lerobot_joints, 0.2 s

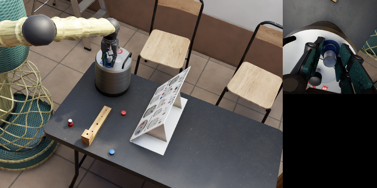R joints 123 12 56 108 118 58 160, 633 102 250, 0 0 -100, -99 -13 0, 32. Torso joints 644. Camera 1081 -1120 1535, -13 64 -76, 94 31 10
{"j1.pos": 123.4, "j2.pos": 11.9, "j3.pos": 55.7, "j4.pos": 107.6, "j5.pos": 117.9, "j6.pos": 58.5, "j7.pos": 160.2, "grip.pos": 29, "t1.pos": 643.5}

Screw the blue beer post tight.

{"j1.pos": 122.9, "j2.pos": 12.3, "j3.pos": 56.2, "j4.pos": 107.6, "j5.pos": 117.4, "j6.pos": 59.0, "j7.pos": 156.4, "grip.pos": 29, "t1.pos": 643.5}
